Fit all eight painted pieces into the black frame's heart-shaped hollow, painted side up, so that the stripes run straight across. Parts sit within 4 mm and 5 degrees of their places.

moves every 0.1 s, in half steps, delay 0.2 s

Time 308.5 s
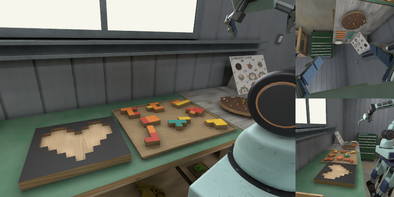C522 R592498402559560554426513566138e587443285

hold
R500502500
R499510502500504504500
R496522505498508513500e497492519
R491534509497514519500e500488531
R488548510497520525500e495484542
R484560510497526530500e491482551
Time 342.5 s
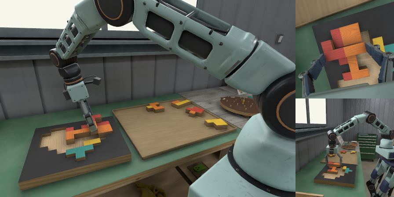C522 R443591409522597509540500408118e487484350

R502512501
R500514500
R500514500
R500514500
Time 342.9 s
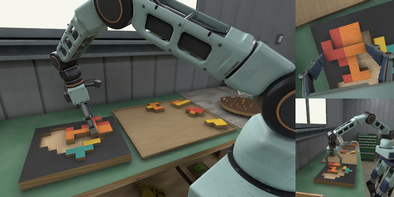C522 R443593409522597509539500408118e486485351

R500512500
R500510500
R500506500
hold
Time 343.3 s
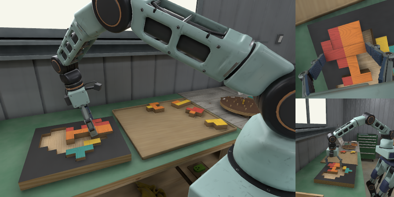C522 R443596409522597509539500408118e486487351

hold
R500500500500500500510
R500500500500500500508
hold
hold
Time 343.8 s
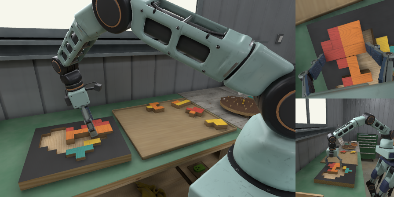C522 R443597409522597509539499408120e486487351

R500494500
R500482500
R500468500
R501456498
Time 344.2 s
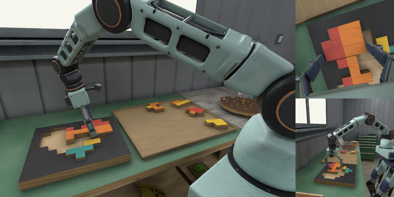C522 R443596409522597509539499408126e486487351

R511456505501494503509
R528462520502486510500
R552470539502476519500
R575476557506464525500
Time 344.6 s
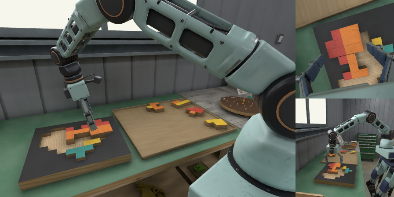C522 R444588409521597510541500409126e488481350

R590482566510456525500
R597488570513452520500
R597494570512454512500
R596498572513456506500
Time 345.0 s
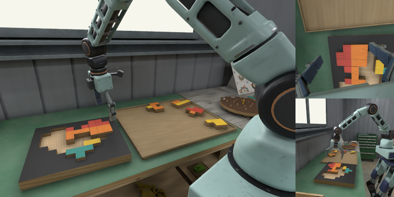C522 R459582421501598517562513423135e504463353

R598500573513456500500
R600500573514456494500
R599500571513456491500e575496546
R599500571513456486500e574500545
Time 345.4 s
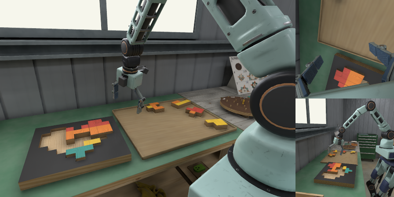C522 R480582436488596525583524450135e523455363

R601500572512458484500
R599500571511458483500
R599502571508458484500
R601500572508458484500
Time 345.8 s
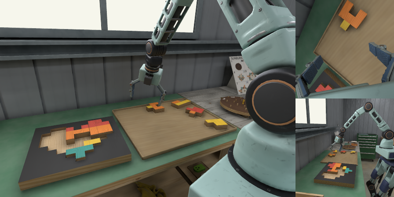C522 R502581452487594530597519483135e539455373

R601500572507458486500
R599500571505458489500
R599502571504456491500
R599506571504456491500
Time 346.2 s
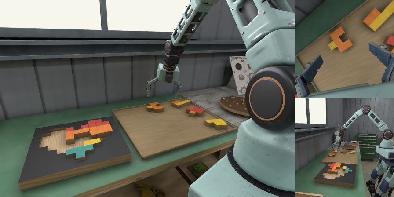C522 R523581467488594532599508515135e554459381

R596512567504458493500
R589518564502460496500
R573526551503466499500
R551532536503476499500
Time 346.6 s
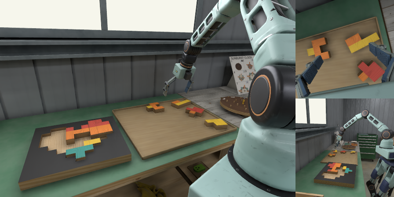C522 R545583483483594529588501547135e574470390

R527532522503486499500
R509528509
R502520501
hold
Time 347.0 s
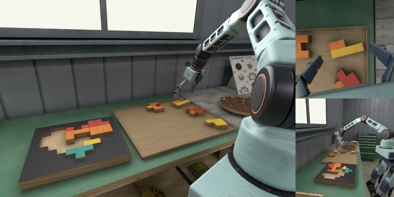C522 R557589492478594526578500563135e584483395

hold
hold
R499516502
R501530503498498499500
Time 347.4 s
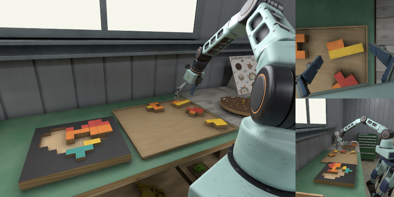C522 R557591492478594527578500563135e585484396

R500536500
R500530500500500500500
R500522500
R500514500500500500474
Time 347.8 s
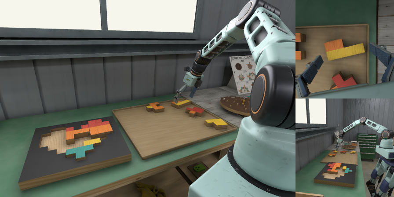C522 R557596492478594526577500564135e584488398

hold
hold
hold
hold
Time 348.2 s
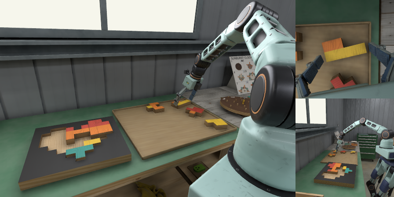C522 R557600492478594526577500564130e584490398

hold
R500498500500500500490
R500488500
R500472500
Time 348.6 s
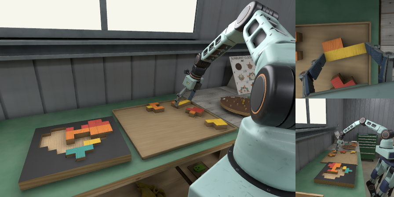C522 R557600492478594526577500564118e584490398

R500452500
R497442496
R482442482500502500500
R463446466500504500500e492444471
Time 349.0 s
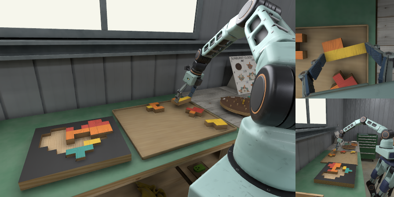C522 R557592492479594526577500564118e584486397

R437452442500504500500e480432463
R419464425499506502500e463424457
R406476414499506502500e448428457
R405486411498506499500e442438458
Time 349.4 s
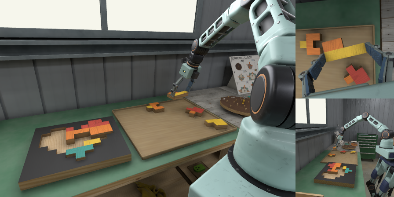C522 R547581482479594528579500561118e582474391

R405494411498506499500
R405498413497506501500
R405500413497506501500
R405500411500506500500
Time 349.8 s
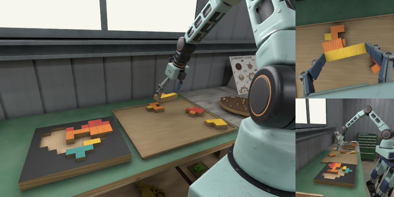C522 R526579463481594529582499557118e569459381

R407498412500506500500
R405498413497506501500
R406500414497506501500
R406500414500506500500
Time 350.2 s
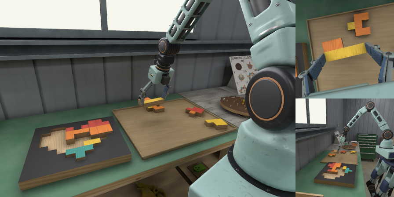C522 R506579444482594529585500553118e553451372

R403500412500506500500
R404498410500506500500
R404500410500506500500
R404500410500506500500
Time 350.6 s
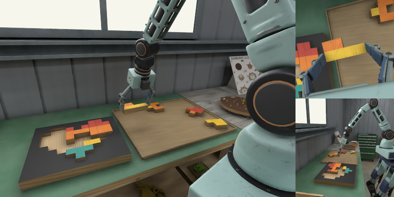C522 R485579425484594530587500548118e537448361

R404502410500506500500
R406506414499506502500
R410512416499506502500
R421518425500504500500
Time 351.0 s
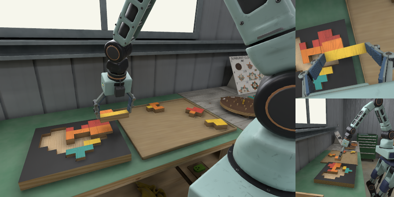C522 R464579406485594531590500544118e522448347

R439524443500504500500
R459528462
R480528481
R494526495499500502500
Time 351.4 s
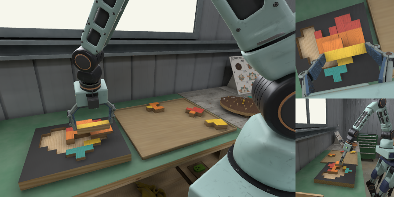C522 R449584391487594532592499540118e509452338

R500516500
hold
hold
hold
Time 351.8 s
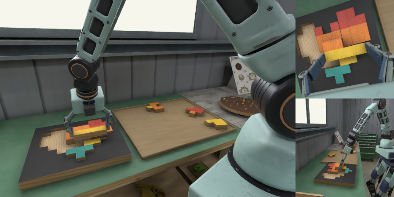C522 R447588390486594531592500540118e505455337

R499504502
R498510504498500499500
R497512501
R498512499
